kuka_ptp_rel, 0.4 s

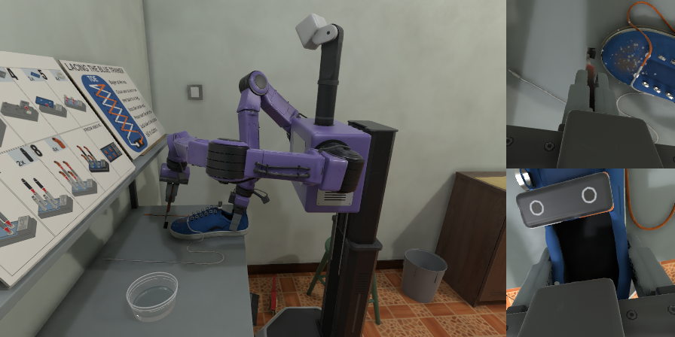R joints 137 -9 39 130 -91 -33 138, 349 -43 42, 29 1 -96, 0 -100 -1, 73. L joints 99 16 79 82 -66 -87 15, 575 -7 160, 25 -8 -96, -95 -23 -23, 9. Torso joints 739. Base. Camera 321 885 567, -4 -95 -31, -100 4 2

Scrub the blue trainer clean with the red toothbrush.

R: PTP_REL {A1 -0.04, A2 0.14, A3 -0.16, A4 0.03, A5 -0.21, A6 0.11, A7 -0.04}
R: GRIP(62.8)
L: PTP_REL {A1 -0.04, A2 -0.38, A3 -0.06, A4 -0.45, A5 0.09, A6 0.02, A7 -0.23}
L: GRIP(0.1)
